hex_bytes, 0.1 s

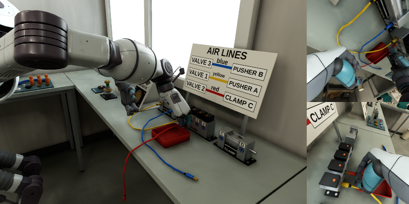R 124 415 777, 15 94 31, 38 24 -89, 0, tips 24 49 134, 28 67 136, 9 56 78. L -84 332 807, 33 -3 -94, 0 -100 3, 25, tips 21 -35 153, 30 -81 155, 6 -81 155. Camera 1320, 0 37 93, 100 0 0

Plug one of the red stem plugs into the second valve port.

7FE8027FF800800800FFF8008008008008008008008008007FE800802800800800CA0800800800800800800800800800
